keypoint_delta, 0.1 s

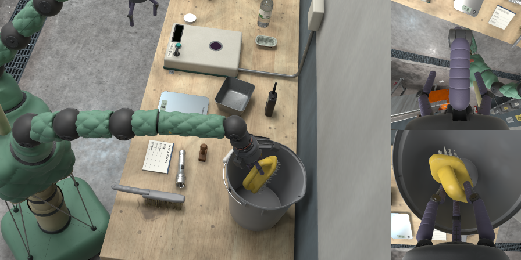R 276 1382 840, 43 90 -2, 38 -20 -90, 37. L -157 1175 1357, 0 100 0, 60 0 -80, 102. Camera 1649, 4 81 58, 100 -4 0

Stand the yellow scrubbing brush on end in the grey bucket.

R518568499523486505506498523 L500500500500501500500500500
